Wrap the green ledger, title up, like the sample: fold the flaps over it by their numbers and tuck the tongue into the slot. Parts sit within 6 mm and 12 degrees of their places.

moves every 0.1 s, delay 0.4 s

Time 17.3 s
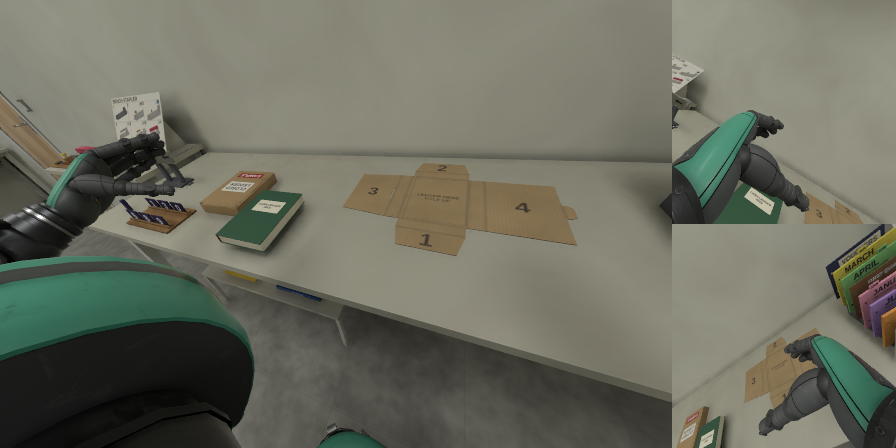C540 R565515292437538568577518561096t515488623i521606624m504606625r487607622l472604602e611547188 L422530335584518552541543419096t515512623i521394624m504394625r487393622l472396602e432604269

hold
Lm500502500
Li498500500m500519499r500511501l500502501
Li496500500m500544485r500542494l502524507
Li495500500m502556462r502564467l506554496
Lm502543456r503552448l507562468
Li498500500m502519468r502524454l504539454
Lr501504475l502513462
Lm500501494l500499483
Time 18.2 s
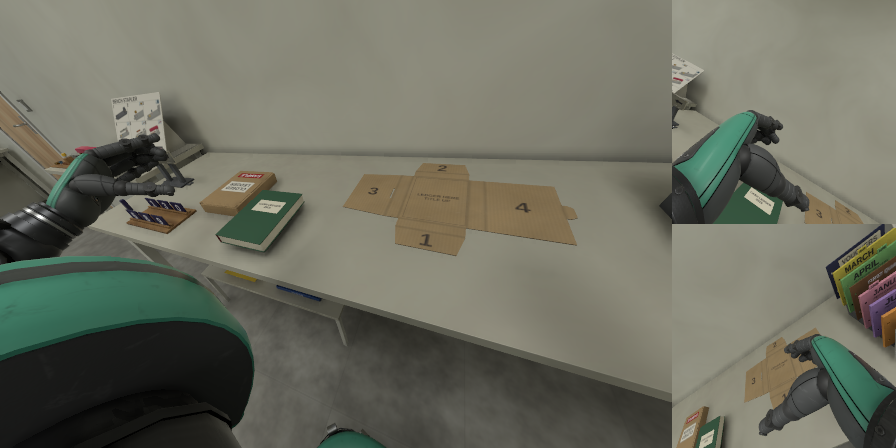C540 R565515292437538568577518561096t515488623i521606624m504606625r487607622l472604602e611547188 L422530335584518552541543419081t515512623i518394624m504437611r488435615l474421609e432604269

Lm500500495r500500498
Rm500498500 Lr500500498
Ri498500500m500481499r500489501l500498501 Ll501500499
Ri496500500m500456485r500458494l502476507
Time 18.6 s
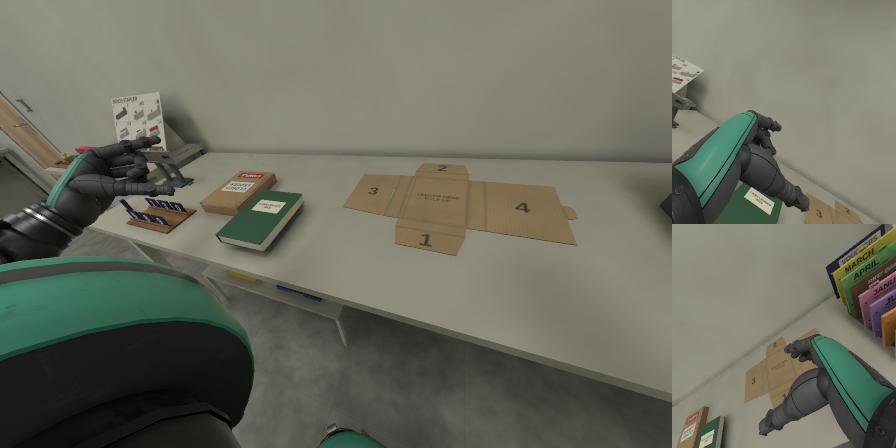C540 R565515292437538568577518561096t515488623i521606624m504606625r487607622l472604602e611547188 L422530335584518552541543419072t515512623i516395624m506457578r490460568l478461562e432604269

Ri495500500m502444462r502436467l506446496
Rm502457456r503448447l507438468
Ri498500500m502481468r502476454l504461454
Rm501495486r501496475l502487462
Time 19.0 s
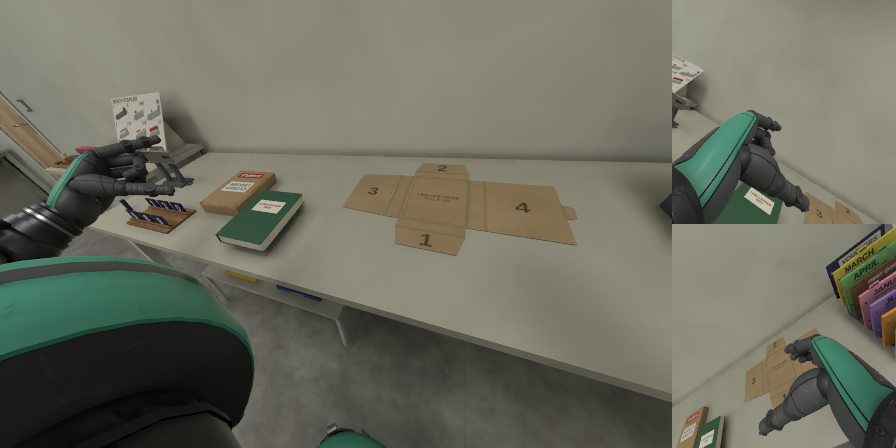C540 R565515292437538568577518561093t515488623i519606624m504585623r487592623l472599605e611547188 L422530335584518552541543419072t515512623i516395624m506456574r490460566l479461560e432604269

Rm500499494r500500493l500501483
Rm500500495
R499496499r500500498 L499496499e498497496
R499488498l501500499e498489498 L499489499e495490490
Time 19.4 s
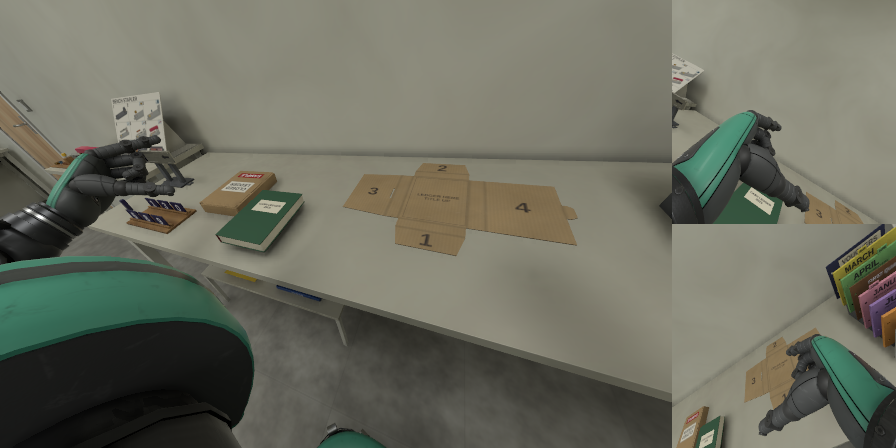C540 R565515292437538568577518561071t515488623i516605624m506544579r490540570l478539566e611547188 L422530335584518552541543419072t515512623i516395624m506456574r490460566l479461560e432604269

R498478498501500499500e495479496 L498480498501500499500e494481485
R498472498e494474495 L499474498e492475484
R499471499e494472496 L499472498e491473486
R501475500e494474496 L500474500e492474488
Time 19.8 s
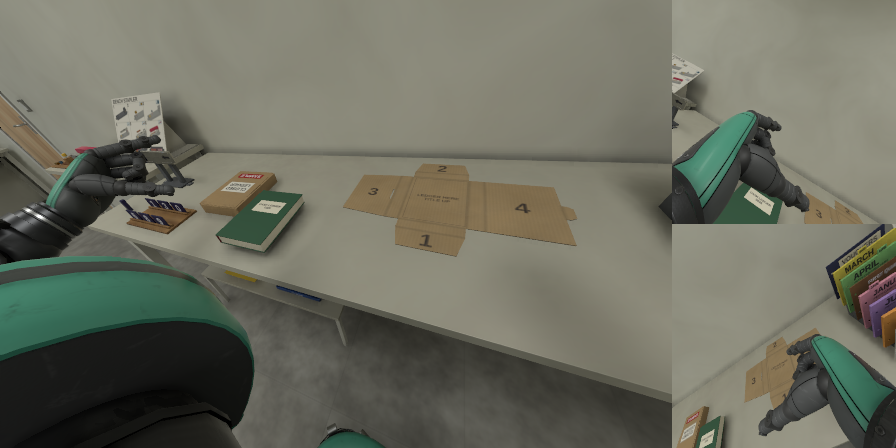C540 R565515292437538568577518561072t515488623i516605624m506544574r490540566l478539561e611547188 L422530336584518552541543419072t515512623i516395624m506456574r490460566l479461560e431604269

R501479501e494476495 L501477501e494475488
R501481501e494478494 L502480501e496476487
R501486501499500501500e494480493 L501485501e499478485
R502494502e496487493 L501492501499500501500e500484486
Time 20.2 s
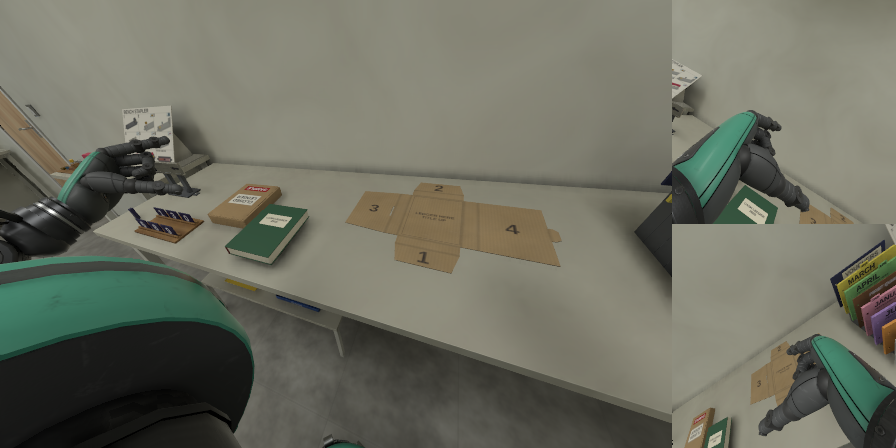C538 R568515295438538568577517561072t515488623i516605624m506544574r490540566l479539560e613549191 L425530339584517552541543420072t515512623i516395624m506456574r490460566l479461560e432606269

L500499501e499493491
R501502501
hold
hold
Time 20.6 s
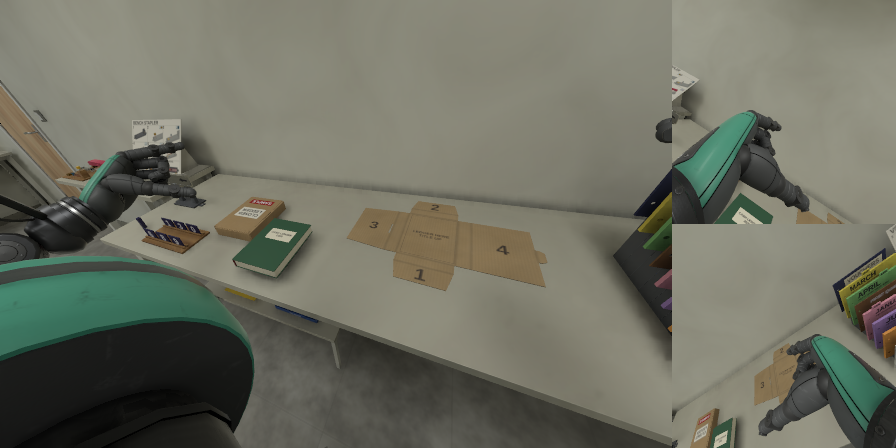C536 R573520300438538568577518561072t515488623i516605624m506544574r490540566l479539560e613550191 L430534344584518551540543419072t515512623i516395624m506456574r490460566l479461560e433607266

hold
B503504498
B510513494
B519525488
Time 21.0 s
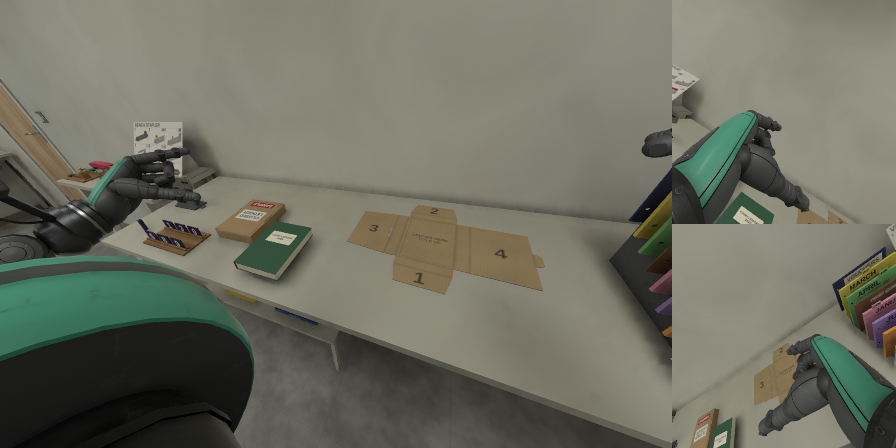C536 R573521300438538568577518561072t515488623i516605624m506544574r490540566l479539560e613550191 L430535345584518551540543419072t515512623i516395624m506456574r490460566l479461560e433607265

B528536484
B534545480
B539550478
B540552476
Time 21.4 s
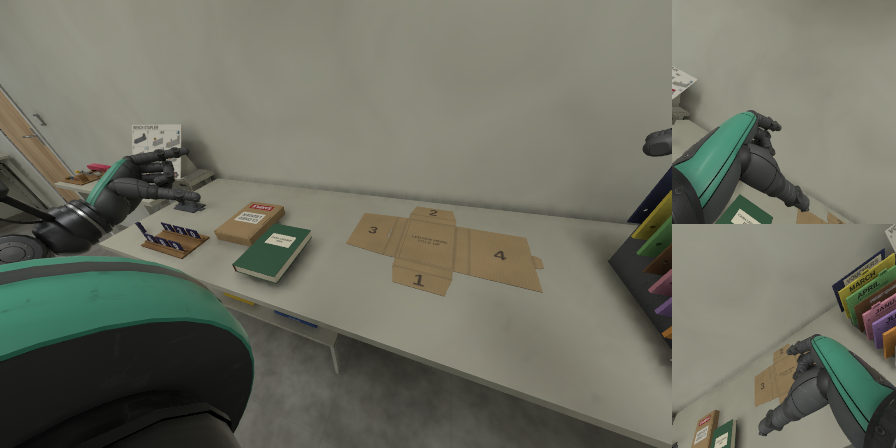C535 R573520300438538569578518561072t515488623i516605624m506544574r490540566l479539560e613551193 L430534345584518551540543419072t515512623i516395624m506456574r490460566l479461560e432607268

B540551476
B537547478
B532541481
B525533485
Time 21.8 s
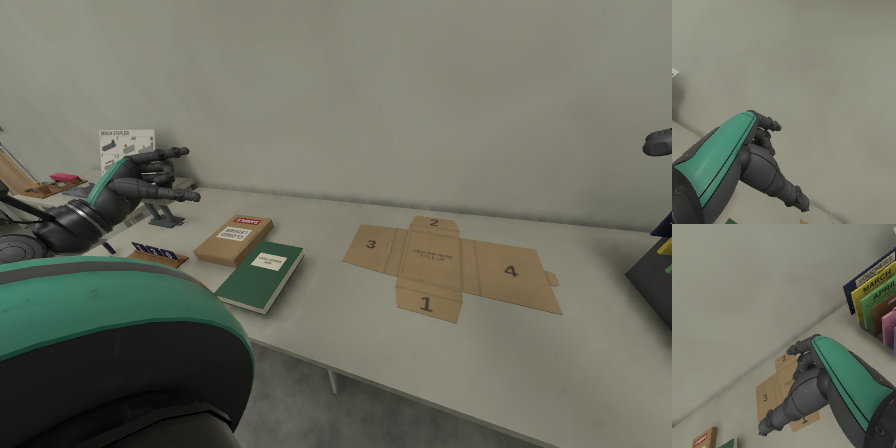C536 R573520300438538568577518561072t515488623i516605624m506544574r490540566l479539560e613550191 L430535345584518551540543419072t515512623i516395624m506456574r490460566l479461560e433607265

B517523489
B509511495
hold
hold
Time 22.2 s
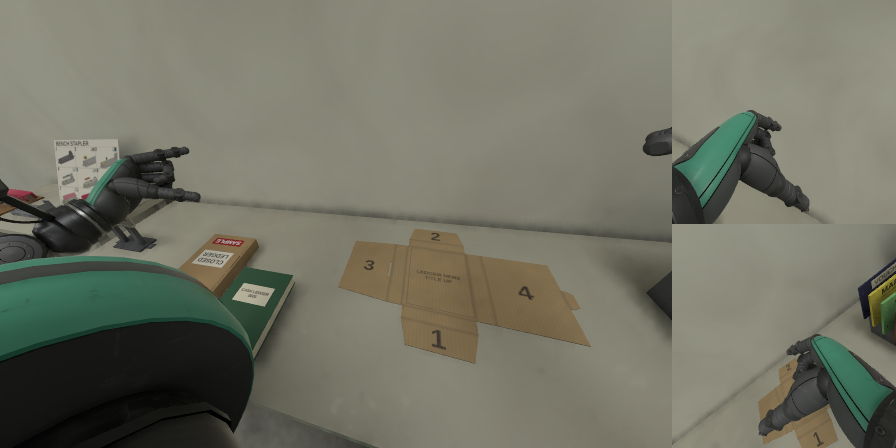C536 R573520300438539568577519561072t515488623i516605624m506544574r490540566l479539560e613550190 L430535344584518551540542419072t515512623i516395624m506456574r490460566l479461560e433607264

hold
hold
hold
hold
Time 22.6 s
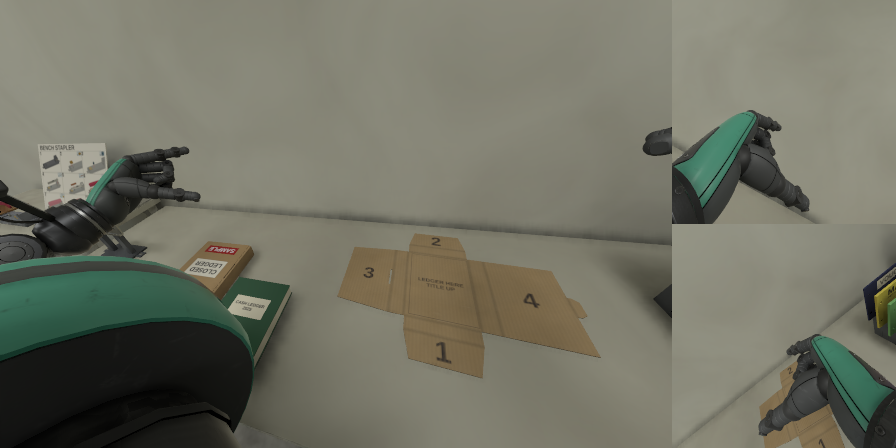C536 R573520300438538568577518561072t515488623i516605624m506544574r490540566l479539560e613550191 L430535345584518551540543419072t515512623i516395624m506456574r490460566l479461560e433607266

R496500500500499503500
R489500502500497508500
R479500506500495515500e499503507
R469499510500492523500e498503511
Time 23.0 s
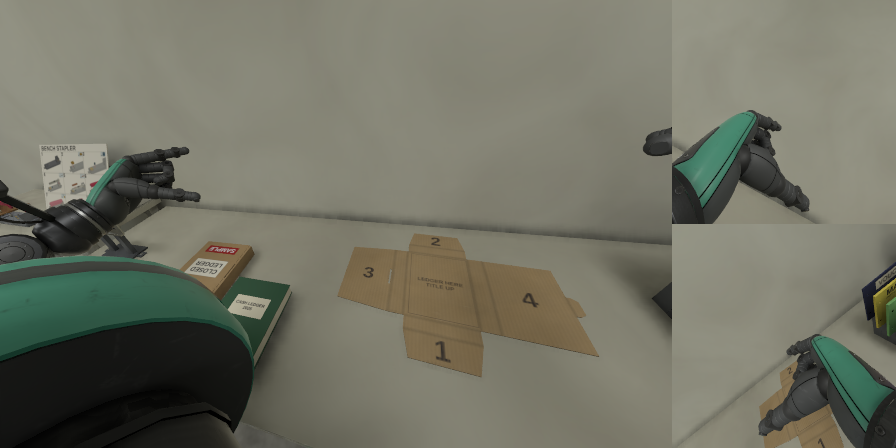C536 R573520300438538568577518561072t515488623i516605624m506544574r490540566l479539560e613550191 L430535344584518551540543419072t515512623i516395624m506456574r490460566l479461560e433607265

R460497511498490531500e498505513
R453495510496488538500e497508517
R449492509493488545500e495510519
R448488508489487552500e493512522
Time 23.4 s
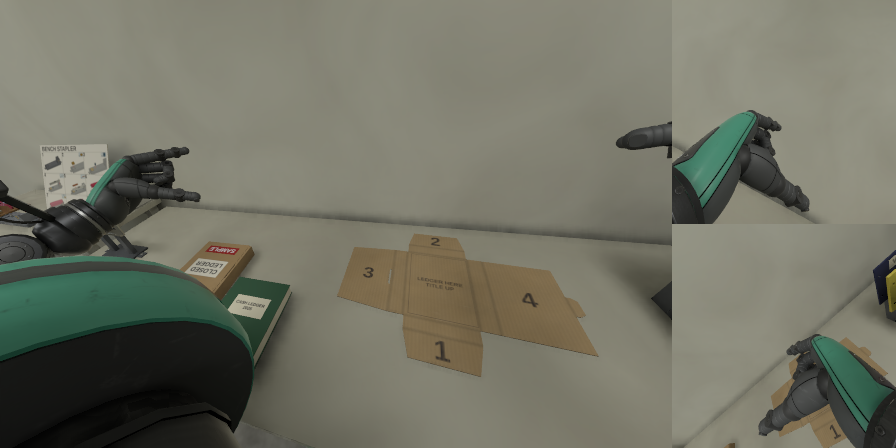C536 R565520302427525564568533565072t515488623i516605624m506544574r490540566l479539560e613552194 L430535345584518551540543419072t515512623i516395624m506456574r490460566l479461560e433607266

R448484507484485559500e492513524
R452483508478484564500e490514526
R458483511471483568500e487515528
R464484515465482570500e485515530
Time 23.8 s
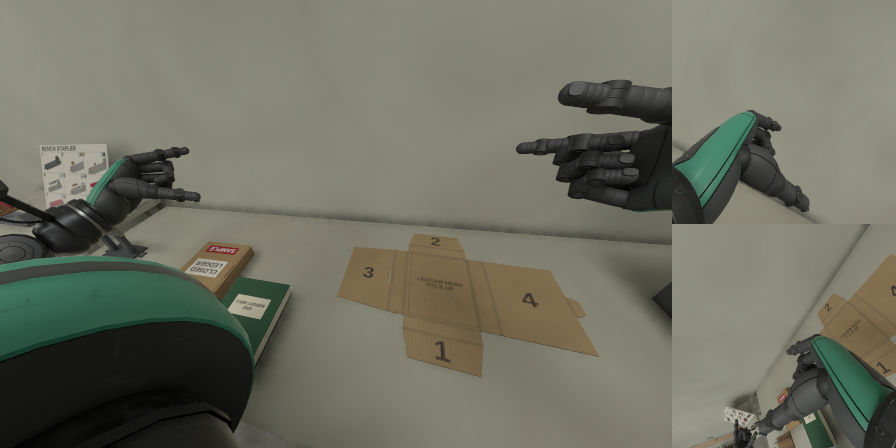C536 R544515306416480550525568569072t515488623i516605624m506544574r490540566l479539560e611555202 L430535345584518551540543419072t515512623i516395624m506456574r490460566l479461560e433607266

R469491520459481572500e482516530
R473500526453481573500
R475511532448480573500
R474525534445480571500
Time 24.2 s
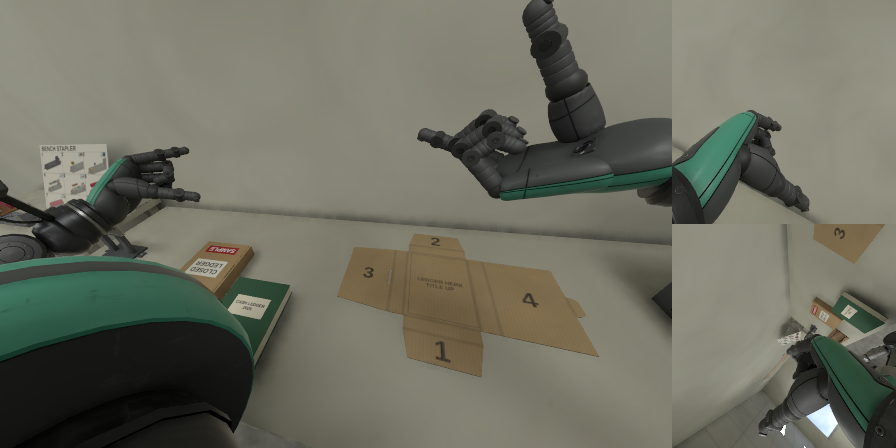C536 R528506310449431552440572535072t515488623i516605624m506544574r490540566l479539560e606561213 L430535345584518551540543419072t515512623i516395624m506456574r490460566l479461560e433607266

R470539535443482569500
R465551532442484567500e472514526
R459561526441487563500e471513525
R454567517442491558500e471510523
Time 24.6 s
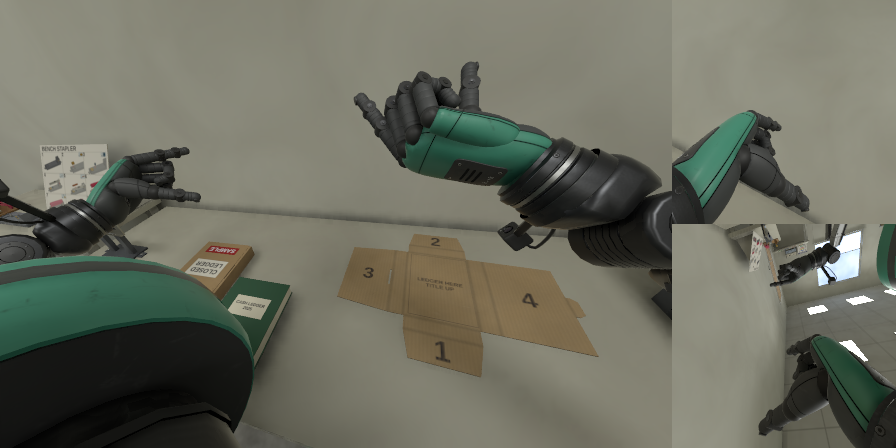C536 R519511324494455589402488487072t515488623i516605624m506544574r490540566l479539560e597567225 L430535345584518551540543419072t515512623i516395624m506456574r490460566l479461560e433607266

R450572507442495553500e471509521
R450573497444499547500e472507519
R451571488447503540500e473506517
R454567480451506532500e474504515
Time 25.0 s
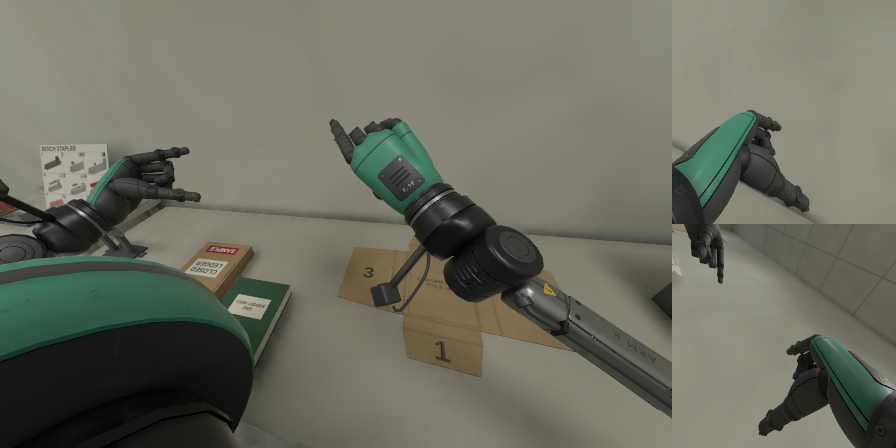C536 R503537336484528595451414517072t515488623i516605624m506544574r490540566l479539560e586572235 L430535345584518551540543419072t515512623i516395624m506456574r490460566l479461560e433607265

R458560474456508526500e476502512
R464552471461508520500e478501510
R471543471466508514500e481501509
R477536473471508510500e484501508
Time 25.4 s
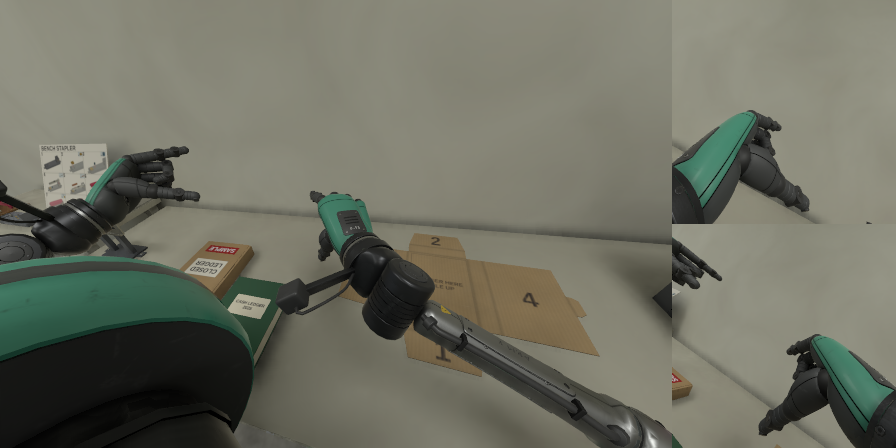C536 R482568331455569557502436577072t515488623i516605624m506544574r490540566l479539560e574575242 L430535344584518551540543419072t515512623i516395624m506456574r490460566l479461560e433607266

R483528477477507507500e487500506
R488519482484506504500e490499504
R493512488490504502500e494499503
R496505494
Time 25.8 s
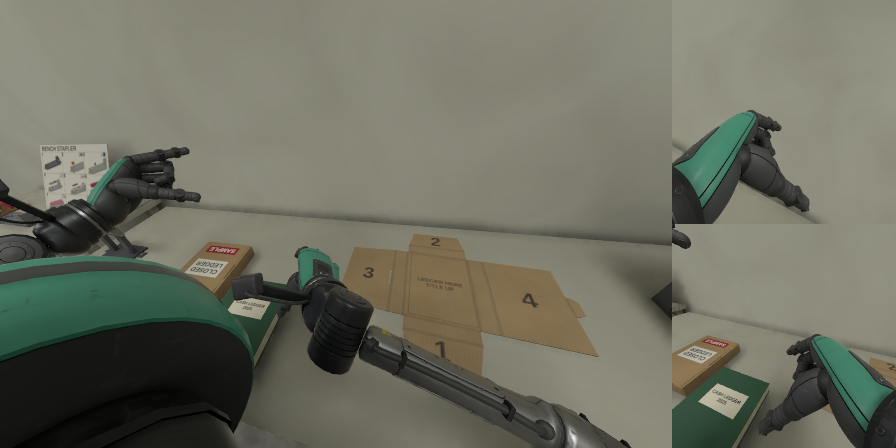C536 R469587318443577527522483596072t515488623i516605624m506544574r490540566l479539560e567576246 L430535345584518551540543419072t515512623i516395624m506456574r490460566l479461560e433607266

R500501499498500500500
hold
hold
R500500500
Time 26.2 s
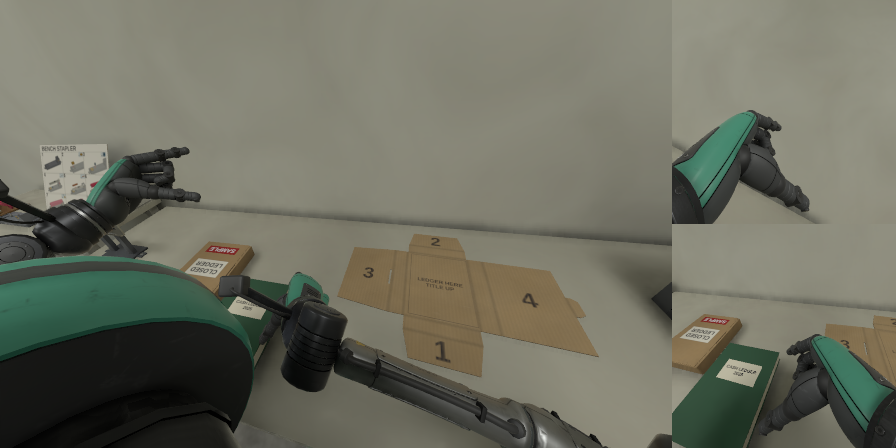C536 R466593312441578518529500596072t515488623i516605624m506544574r490540566l479539560e564576247 L430535345584518551540543419072t515512623i516395624m506456574r490460566l479461560e433607266

hold
L499503499499501501500
L493517496496504506500
L487530492492507510500
L484537489490509512500
L484538489489510513500
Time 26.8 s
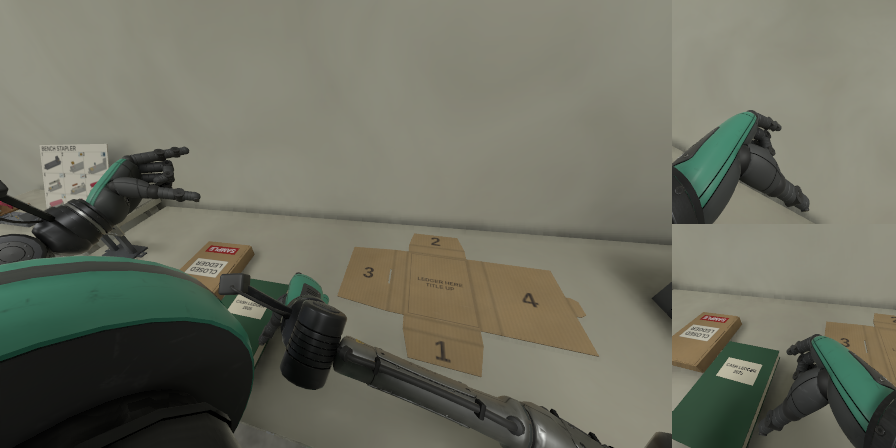C536 R466593312441579517529500596072t515488623i516605624m506544574r490540566l479539560e564576247 L430535344584518551540543419072t515512623i516395624m506456574r490460566l479461560e433607265

L484539490489510514500
L485539490490510514500
L485539490490510513500
L485538490490510513500
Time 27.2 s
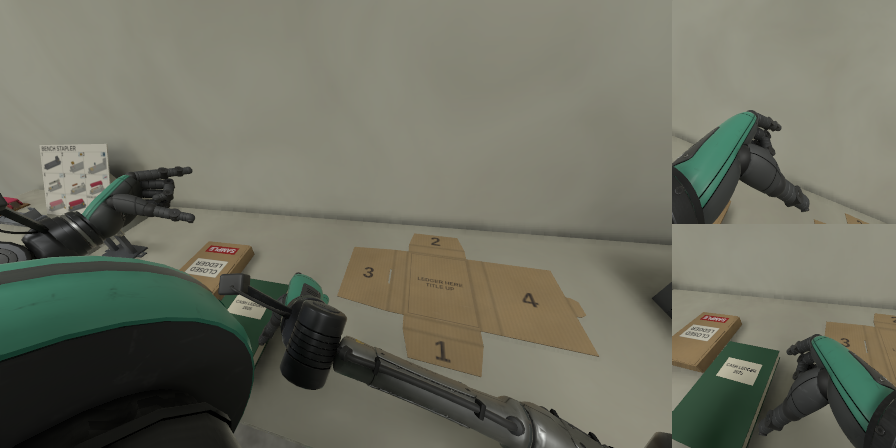C536 R466593312441579517528500596072t515488623i516605624m506544574r490540566l479539560e564576247 L425548341585535539526538411072t515512623i516395624m506456574r490460566l479461560e427605260

L485538490489510513500
L486539490489510514500e481486483
L486540490489509514500e479483478
L486539490490509514500e477479476
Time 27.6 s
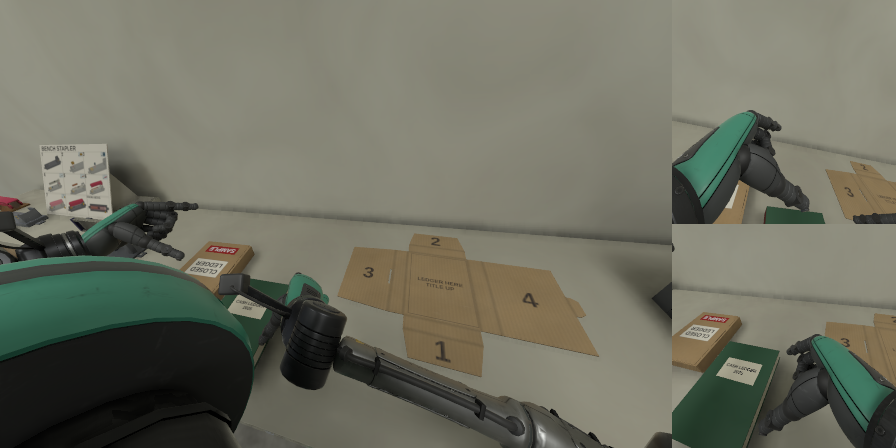C536 R466593312441579517528500596072t515488623i516605624m506544574r490540566l479539560e564576247 L418564336581554521506528404072t515512623i516395624m506456574r490460566l479461560e420601255

L485539490490509513500e478479479
L487536491491509512500
L492523494494505508500
hold
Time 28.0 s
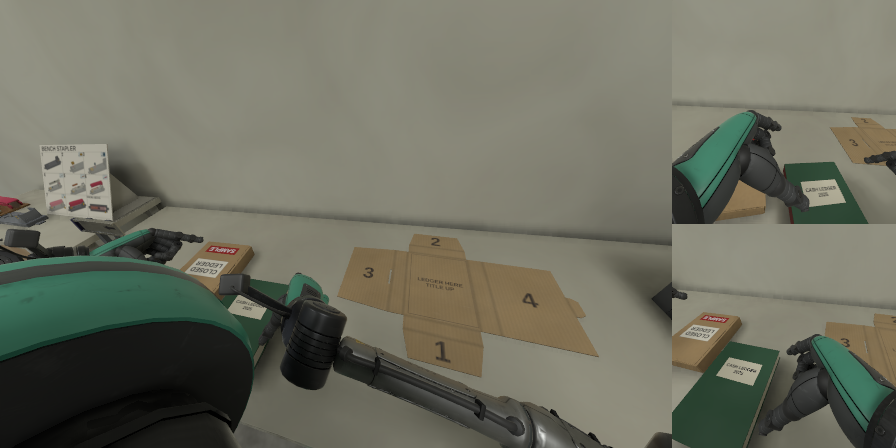C536 R466593312441579517528500596072t515488623i516605624m506544574r490540566l479539560e564576247 L412581331571570501489512401072t515512623i516395624m506456574r490460566l479461560e412595247

hold
L500499500500500500500
L500499500
R499503500t500503501i500497501 L501502500t500497501i500503501
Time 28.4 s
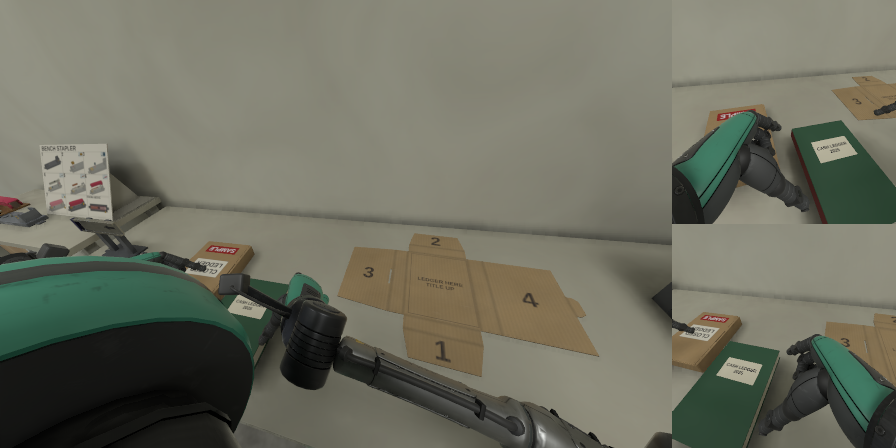C536 R466593312441579517528500596072t515488623i516605624m506544574r490540566l479539560e564576247 L407593327560579487479500402072t515512623i516395624m506456574r490460566l479461560e408590244

R498514500t500505502i500495502l500500499 L504514499t500495502i500505502
R496526501t500519504i500481504m500500497r500501498l500500498 L507526499t500481504i500519504m500500497r500499498l500500498
R494531502t500503501i500498501m501500500r500501500l500500499 L509531498500501500500t500497501i500502501m501500500r500499500l500500499
R492530502m500500501l500500501e490516492 L510529498m500500501
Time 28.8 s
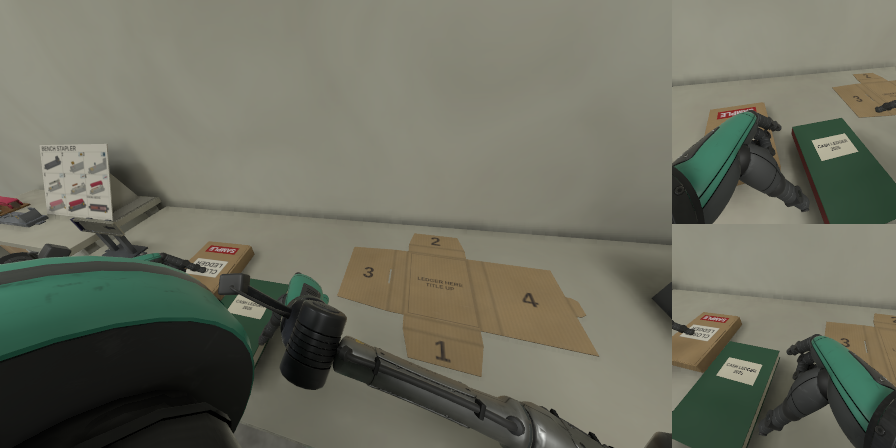C536 R466593312441579517528500596072t515488623i516605624m506544574r490540566l479539560e564576247 L407593327560579487478500402072t515512623i516395624m506456574r490460566l479461560e408590244

R490527503t500493498i499511497r500500501l500500501e484520489 L511527497t500507498i499489497r500500501l500500501
R487524503e480522487 L513524497
R486516503e478517490 L514517496
R485510503 L515510496
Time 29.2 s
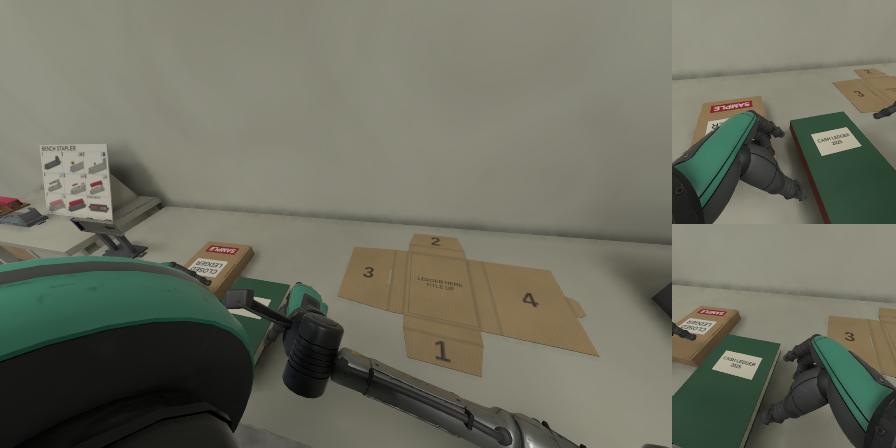C536 R464603313441579517528500596055t515498626i516593627m506544573r490540565l479539559e561581244 L410603327560579486478500403055t515502626i516407627m506456573r490459565l479461559e413594241

R487504503i500504499 L514503496i500496499
R487501503 L513500497
R486500502t506501501i502504499e485502501 L513501497t506499501i501496499
R485500502t510501502e484504499 L513502497500500499500t510500501i504497499
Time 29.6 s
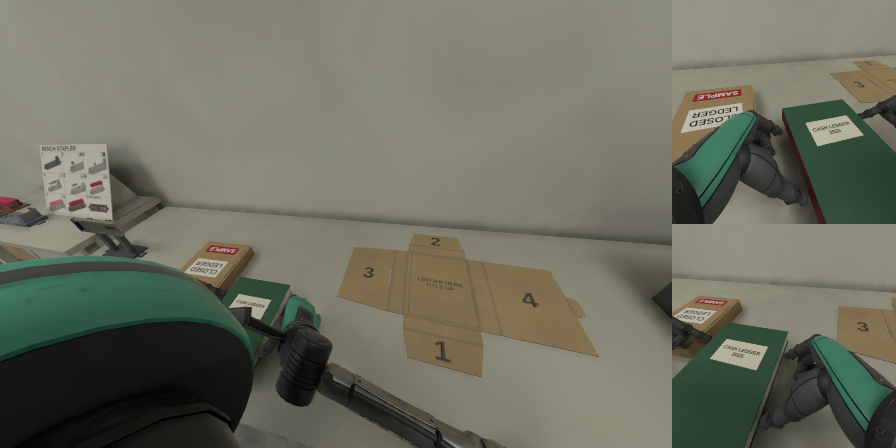C536 R459612314441579517528500596062t515493624i515597626m506544575r490540566l478539560e553588241 L416612325560579486477500403062t515507624i515403626m506456575r490459566l479461560e418596238

R487500501501500501500t514501502i506502500 L512502498t514500502i506498500
R488498500t518501502 L512501498t517500502i507499501
R491494500t516502502i506499501 L514496498t521500502i508500501
R495488501t513506503i505494502m500500498r500500499l500500499 L518490499t524501502i509501501
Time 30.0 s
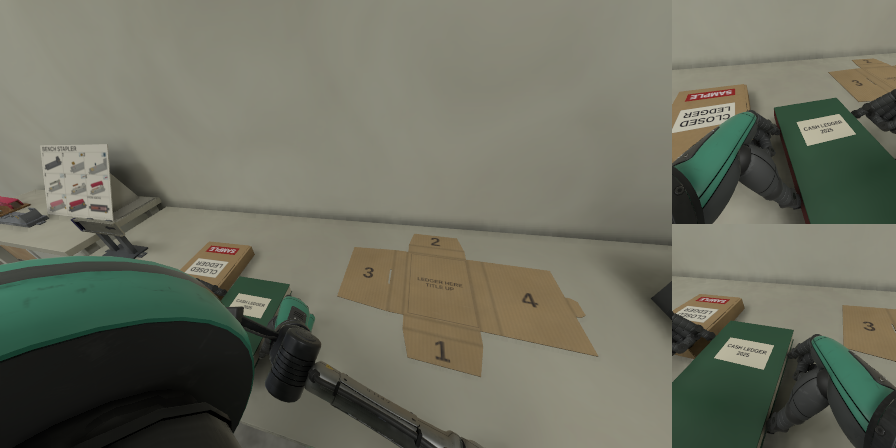C536 R456613316442580517529500596065t504492623i511601624m506544575r490540566l478539560e550588241 L418612325559580487479500402064t504507623i510399624m506456575r490459566l479461560e420597236

R501478502t512510504i505490503m500500497r500500497l501500497 L524482501t519501502i507502502
R507472503t513508504i505491503m500500497 L530477502t513495502i505509503m500500498r500500499l500500499
R513475503t513507504i504493503m500500497r500500497e516490506 L535481503t512493503i505511504m500500497r500500497l501500497
R518483505t514507504i505492503m500500497r500500497l501500498e525484508 L541488506t512496502i505509503m500500497
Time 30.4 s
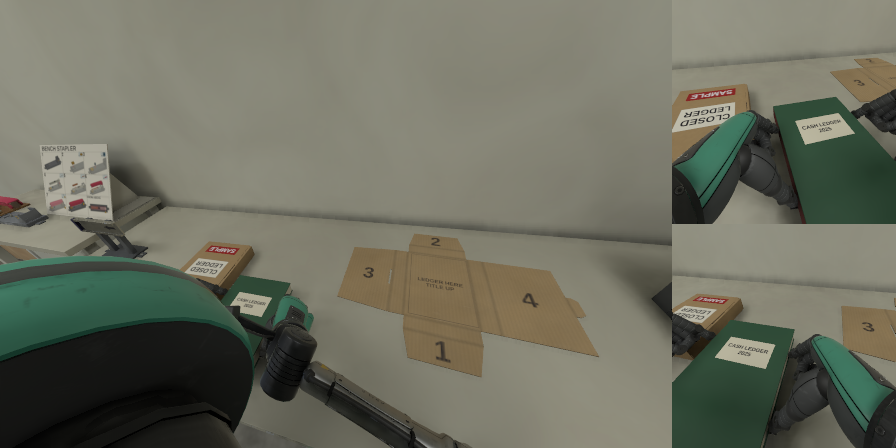C536 R457613316443580518530500595065t502493623i510602624m506544575r490540566l478539560e550588241 L419611325559580487479499402064t503506623i510396624m506456575r490459566l479461560e420597236

R527489510t513509503i504489503m500500497l500500498e531482506 L549493509500503497500t512498503i505507503m500500497r500500497
R535491513t514509504m500500497r500500497l500500498e536478504 L556494512t513496503i505509503m500500497r500500497l500499498
R540491515501498503500m500500497r500500497l500500498e534485497 L562496514500504498500t512491504i504513504m500500497l500500498
R543491516t514508504i505488504m500500497l500501498e530491491 L565496515t513488504i505516505m500500497r500500497l500500498
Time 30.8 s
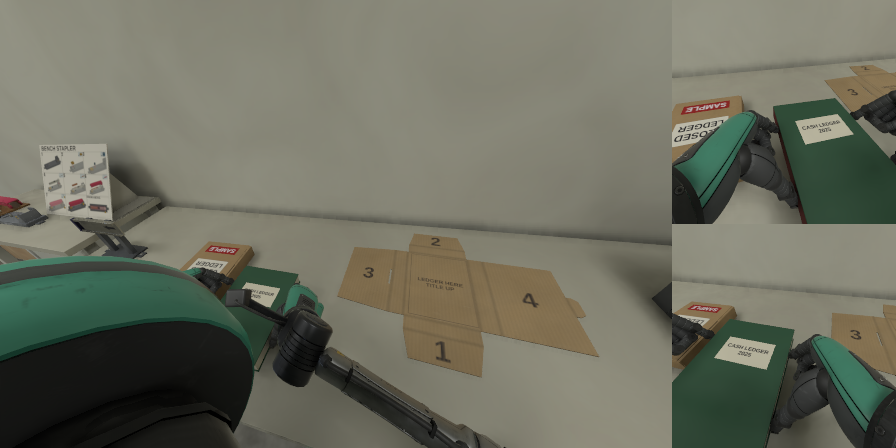C536 R465605318443580519531500595063t501495623i510602624m506544571r490540563l479539557e558585242 L428604327559580488480500402063t502504623i510396624m506456572r490459564l479461558e421597237

R544493516t514505503i505490503m500500497r500501497l500501498e527493489 L566496515t513484504i505522505m500500497r500500497l500499498e499504516
R545492517501497502500t514504503i505490503r500501498 L566495515t513483504i505523505m500500497l500499498e483495516
R545493516t514506503i505488504m500501498r500501499l500501499 L566497513m500500497r500499497l500499498e481494521
R544492515501498502500t514508503i505489503r499501499l500501499 L566497511500504497500t512492502i504517503m500500497l500499498e493501528
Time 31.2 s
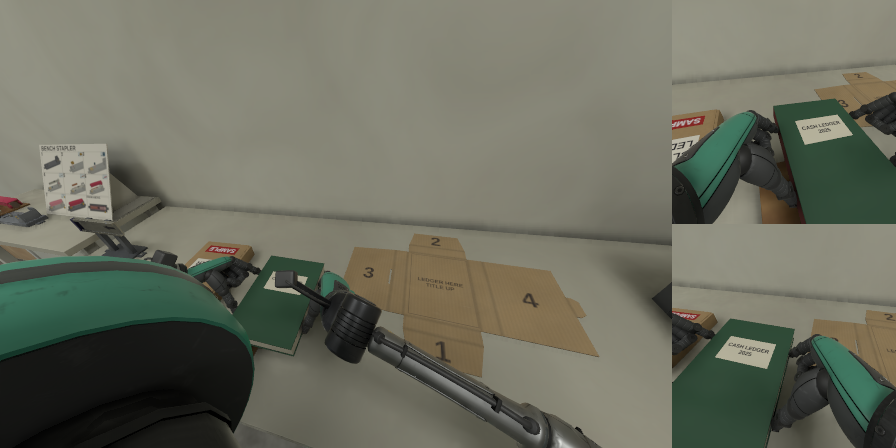C536 R483604324443580519532500595062t501496623i510603624m506544567r490540559l479539554e572579240 L446603333559580487479500402062t502503623i510396623m506456569r490460561l479460555e424601241

R542494514t514507503 L566497510t512497502i504514503
R541493513i505491503m500500499r500501499l500501499 L565496509t512501502i504510503m500499498r500499499l500499499
R538493511t514504503i504492503r500501499 L562497506500504498500t512505501i504508502
R535492510t514501502i504494502r500501500 L559496504t513507501i505505502m500499500r499499499
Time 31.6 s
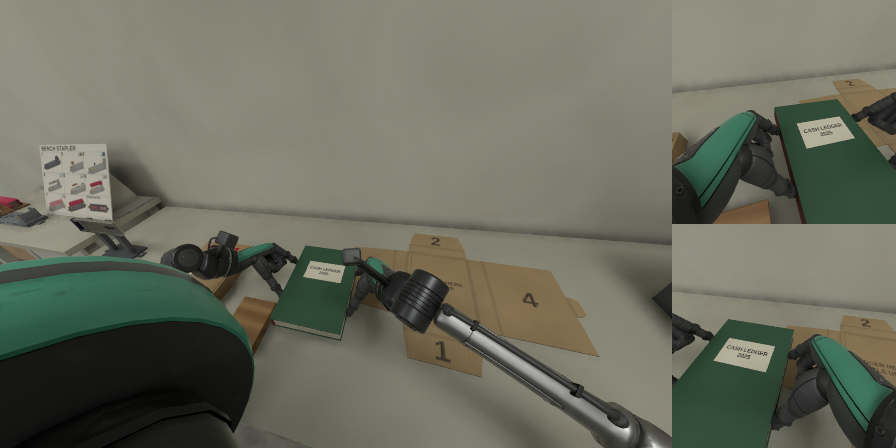C536 R506603331444580519533500594059t501498624i511599625m506544564r490541557l478541552e584575234 L469602340558580487479499402050t502493625i511401625m506456565r490459558l478459553e418599249

R533492509t514499502i504495502m500500502r500500501l501499501 L556497503t513506501i505507502m500500501r499499500
R532492508t514500502r500500502l501499502e511489494 L556497503i504506502
R531492507502498502500e510489495 L555497503499504497500t512506501i504505502m500500501r500500501l501501501
R531493507m500500502 L555497502t512506500i504504501m500500501
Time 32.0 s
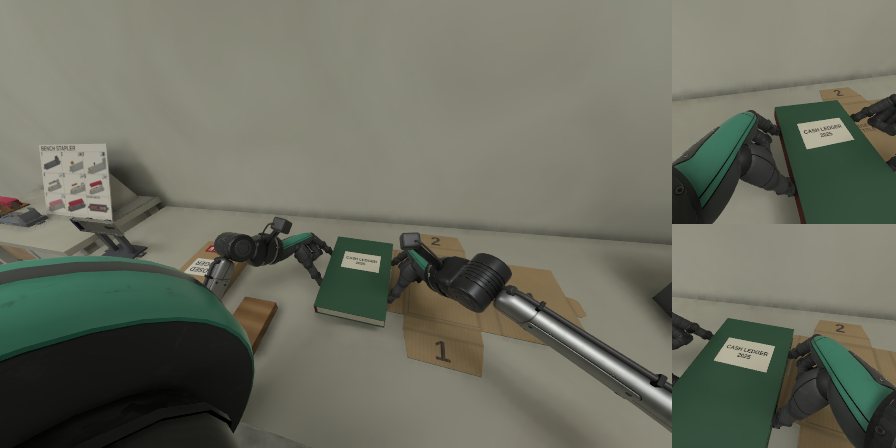C536 R527602335444580520534501594058t500499624i511599625m506545563r490542556l478542551e592571229 L490601346558580487478500402050t502493626i511401625m506455563r490458557l478458551e422603262

R530493507 L553497501500504498500t512507500i504503501m500500502r500501502l501501502
R529493507 L552497500t512503501i504506502r500500501l500500501
R527492506t514499502r500500501l500500501 L551498499t511500501i504506502m501500500r500499499l500500499
R527493505501498502500i504496502 L550498497499504498500t511502501i504504501m500500499
